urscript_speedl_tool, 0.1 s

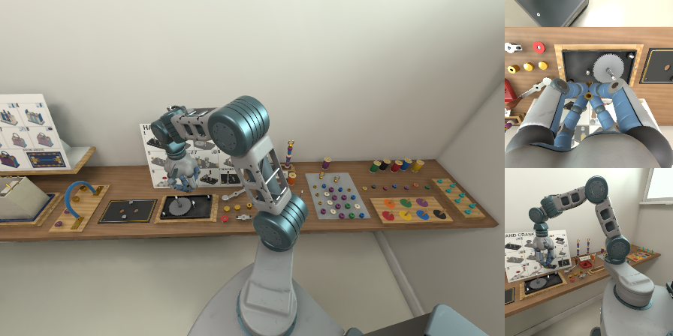R -246 598 502, 0 100 0, -73 0 69, 9, tips 0 -14 157, 14 0 157, 0 14 157, -14 0 157. Base. Head -43 45. Camera 742, 0 71 71, 100 0 0

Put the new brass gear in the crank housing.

speedl(in_tool([0.023, -0.034, 0.104, 0.00, 0.00, 0.00]), a=5)
rq_move(255)
set_thumb([0.000, 0.000, 0.000])
set_index([0.000, 0.000, 0.000])
set_middle([0.000, 0.000, 0.000])
set_ring([0.000, 0.000, 0.000])
set_base([0.000, 0.000, 0.00])
set_head([0.00, 0.00])
